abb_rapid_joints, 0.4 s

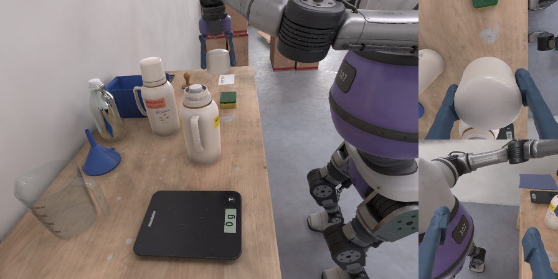R joints 51 38 -8 117 -51 90 -5, 339 -159 371, -24 92 -31, 94 14 -32, 100. L joints 97 12 -78 68 92 -104 152, 563 65 229, 0 -1 -100, -99 -11 0, 73. Torso joints 256. Camera 491 793 463, 14 -81 -57, -99 -10 -10
T_ROB_R: MoveAbsJ [50.6,38.2,-7.9,117.2,-50.9,90.1,-5.2], vmax, fine, tool0;
T_ROB_R: g_MoveTo 100.0;
T_ROB_L: MoveAbsJ [97.0,12.4,-78.5,67.5,91.6,-104.4,152.4], vmax, fine, tool0;
T_ROB_L: g_MoveTo 72.9;
Set_torso [256.3];

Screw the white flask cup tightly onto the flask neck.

T_ROB_L: MoveAbsJ [103.9,19.6,-84.6,64.2,98.0,-104.3,149.7], vmax, fine, tool0;
T_ROB_L: g_MoveTo 63.2;
